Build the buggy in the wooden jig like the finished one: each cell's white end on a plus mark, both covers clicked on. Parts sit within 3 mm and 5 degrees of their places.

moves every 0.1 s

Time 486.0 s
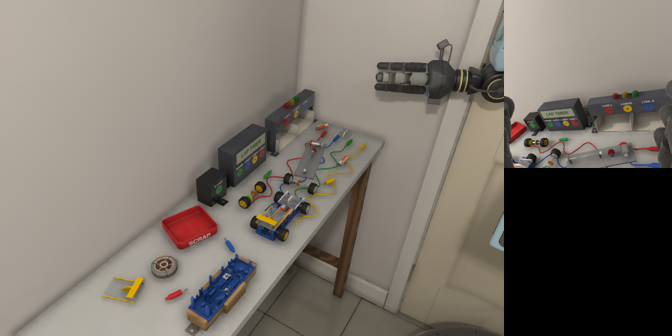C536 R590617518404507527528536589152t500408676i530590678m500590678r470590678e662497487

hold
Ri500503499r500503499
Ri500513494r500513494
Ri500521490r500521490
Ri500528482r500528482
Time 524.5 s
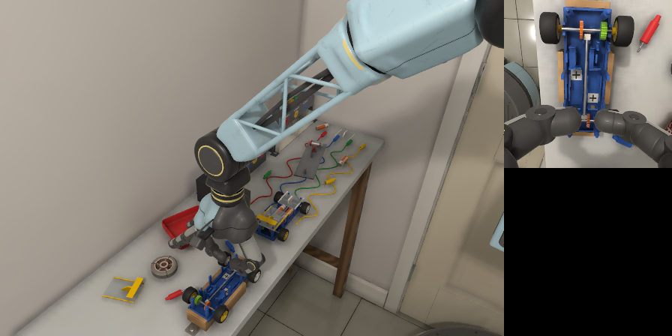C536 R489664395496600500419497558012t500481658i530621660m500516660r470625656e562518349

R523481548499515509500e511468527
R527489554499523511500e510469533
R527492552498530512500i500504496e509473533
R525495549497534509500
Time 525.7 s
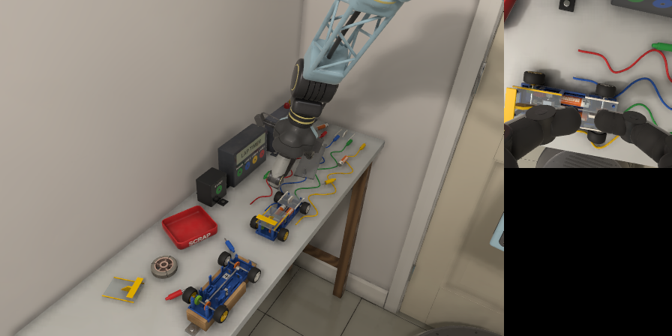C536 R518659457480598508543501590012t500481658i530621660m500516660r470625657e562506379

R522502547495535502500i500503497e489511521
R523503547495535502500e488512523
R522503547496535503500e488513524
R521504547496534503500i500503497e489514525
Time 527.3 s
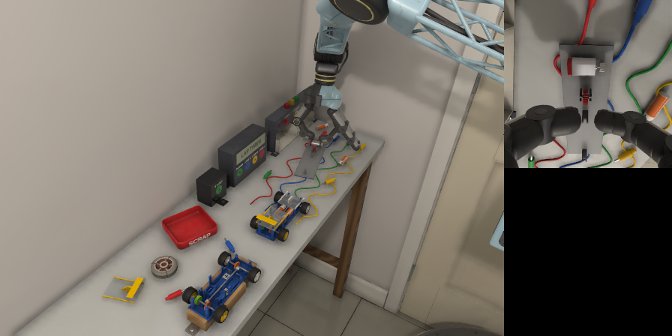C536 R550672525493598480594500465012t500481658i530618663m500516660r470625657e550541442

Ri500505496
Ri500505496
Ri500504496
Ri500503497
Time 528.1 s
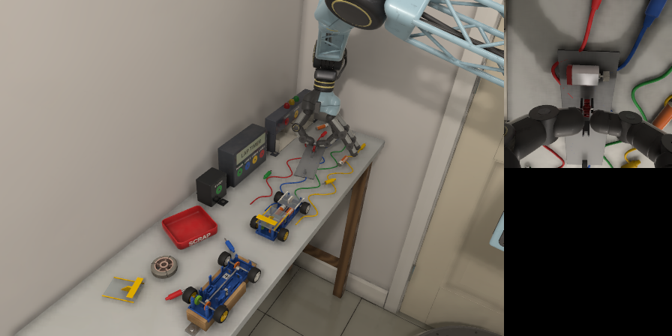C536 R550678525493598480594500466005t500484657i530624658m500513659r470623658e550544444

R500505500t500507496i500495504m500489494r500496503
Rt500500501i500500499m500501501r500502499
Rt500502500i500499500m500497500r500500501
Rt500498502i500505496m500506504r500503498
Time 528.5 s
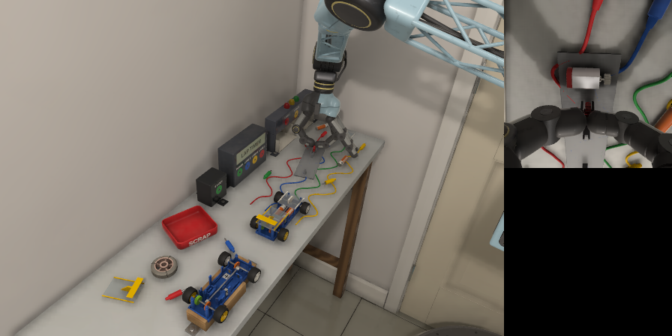C536 R550678525492598480594500466000t500486657i530618662m500509657r470624658e550545444

Ri500508493m500505503
Rm500506503
Ri500504496m500506504
Rm500503502
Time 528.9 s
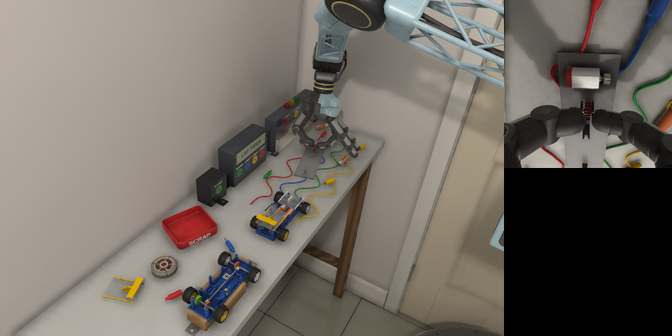C536 R550679525493598480594500466006t500485657i530625657m500515661r470625657e550545444

Rm500500501
Rm500498499
hold
Rm500499499
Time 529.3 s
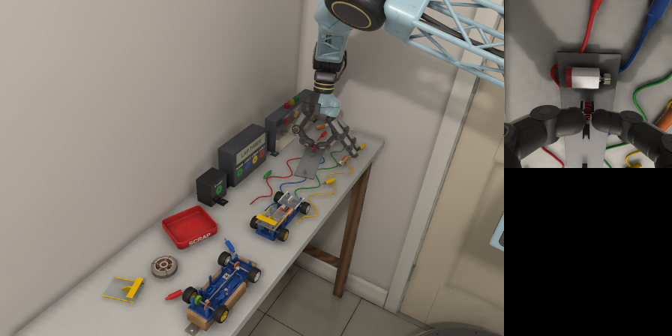C536 R550679525493598480594500466005t500485657i530625657m500514661r470625657e550545444

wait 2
Rm500499500
Rt500503501m500496500
Rt500504501m500495500
Rm500495500
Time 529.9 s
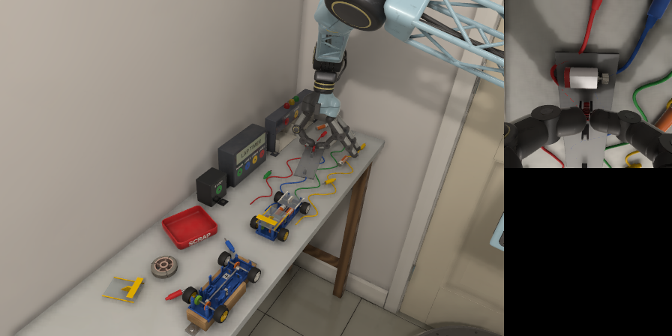C536 R550679525493598480594500466002t500486658i530625657m500512661r470625657e550545444

Rt500500499m500498499
Rt500502498i500497503m500494496r500499501
Rt500504497i500493506m500491494r500495505
Rt500505496i500493506m500489493r500491508
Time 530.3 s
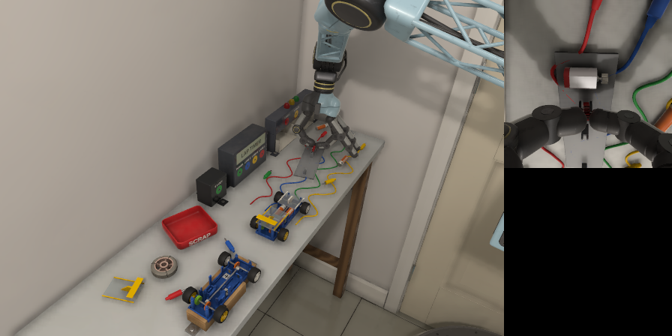C536 R550678525493598480594500466002t500486658i530624658m500511661r470624657e550545444

Ri500492506r500491507
Rt500506497i500492506r500492506
Ri500492506r500492506
Ri500492505r500492505
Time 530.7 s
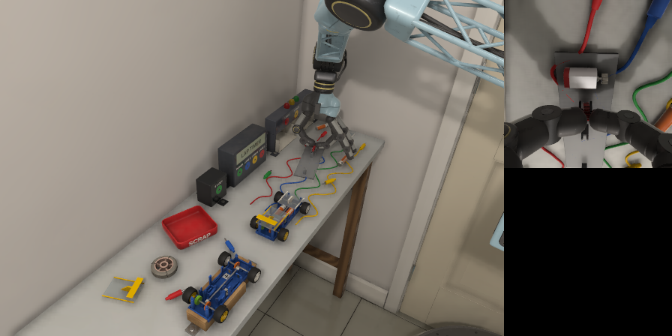C536 R550679525492598480594500466002t500487658i530613666m500511661r470613666e550545444

Ri500492505r500492505
Ri500492505r500494504
Ri500492505r500493504
R500496500i500492505
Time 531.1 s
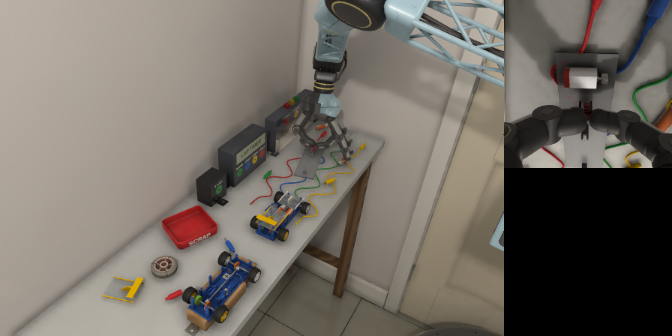C536 R550678525492598480594500466002t500487658i530605671m500511661r470606671e550545444

R500491500i500493503r500497502
R499482497501499500500r500497501e499490489
R496473492502498501500i500497501
R491470482508496503500i500497501r500499500
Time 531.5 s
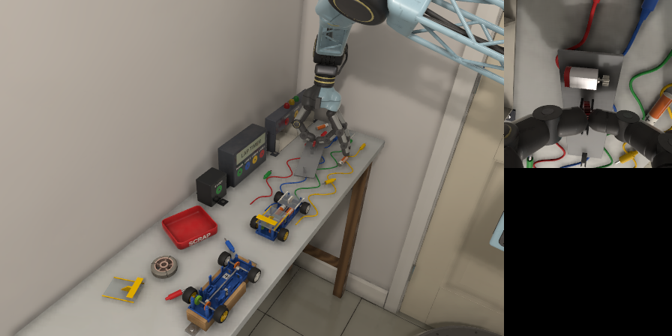C536 R549673524492598481594501467000t500487658i530597675m500510660r470600674e550539440

R486473470514493505500m500491495r500497501
R482476461518490507500r500496502e502457435
R481481459521486508500e507459435
R482486460522483507500t500506497r500497501e512462441
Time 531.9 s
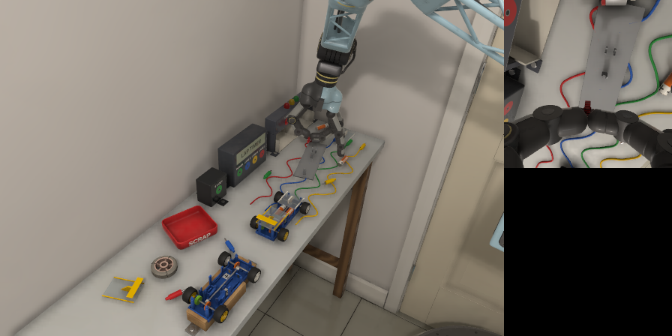C536 R542662511484599501597516480000t500487658i530595676m500509660r470597676e552521416

R481488457519478504500e514468448
R479489454515473501500e513476453
R476491452511469498500e511483458
R475492452508467496500e510487463
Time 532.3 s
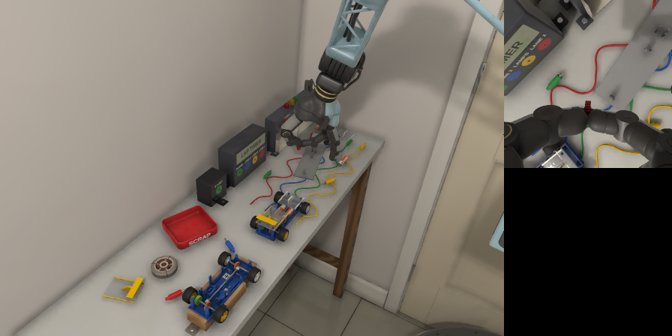C536 R534657493475595519596521521000t500487658i530594676m500510660r470594676e558510395

R474494452506467496500e509490466
R474495451506467496500e509491469
R475496451506467496500e510492470
R475497451506468496500e510493472
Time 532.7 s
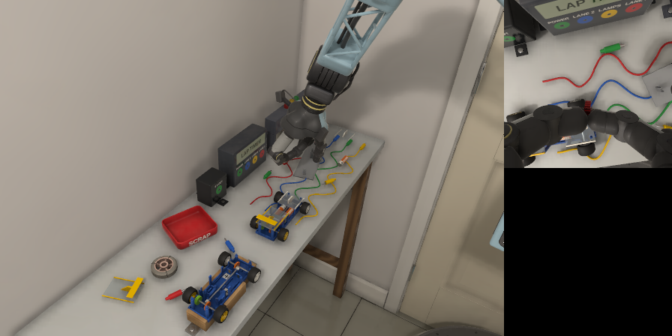C536 R521654469471595515570510571000t500487658i530594676m500510660r470594676e562506380

R475498451506468497500e510494473
R474498451506467497500e510495474
R475499451507467497500e509497475
R475500451507467498500e509498477
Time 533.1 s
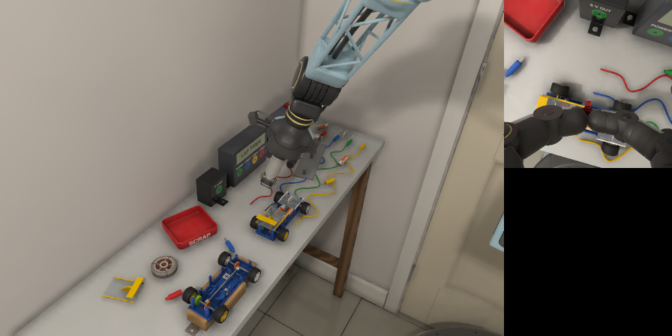C536 R511653450470595511534499594000t500487658i530594676m500510660r470594676e566504368

R474501451507467499500e508499478
R474501452507468499500e507501479
R475502452507468499500e506501480
R475503451507467499500e505503481
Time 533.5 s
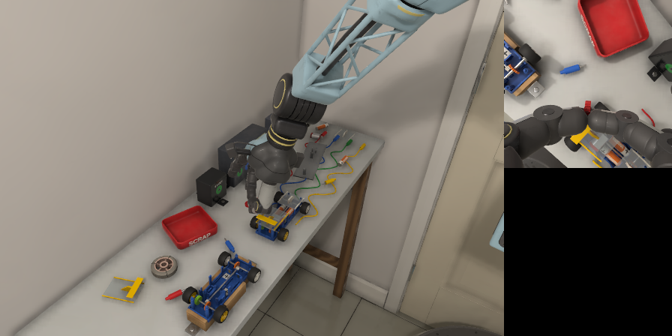C536 R498654425468594506479486597000t500487658i530594676m500510660r470594676e569504359

R475504452507468497500e502508480
R474505452506469494500e499514477
R473506452504472489500e494525472
R473507453502475485500e489535470
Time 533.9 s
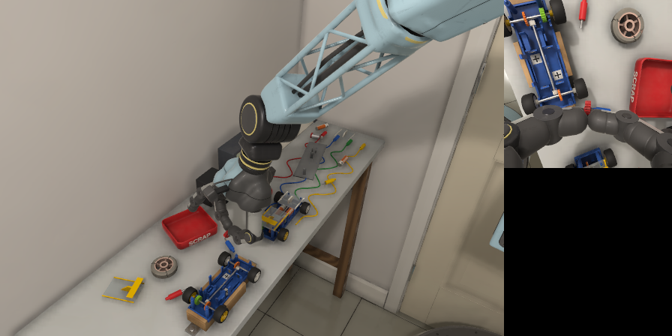C536 R487656404475597501436483575000t500487658i530594676m500510660r470594676e569511348

R475510455501480483500
R476512457501486484500
R481513466501492489500
R487512476500496495500
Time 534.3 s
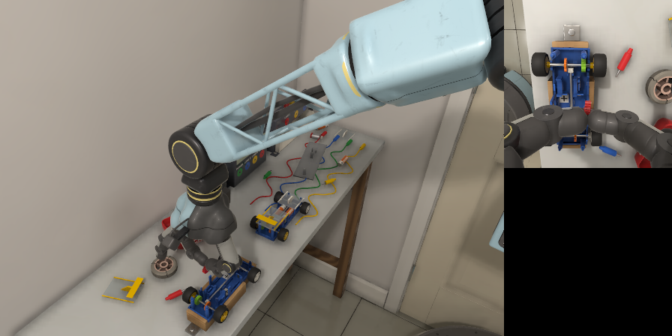C536 R478661386498600500418498558000t500487658i530594676m500510660r470594676e563527338

R493510487e495513495
R497507495
R499504498
hold
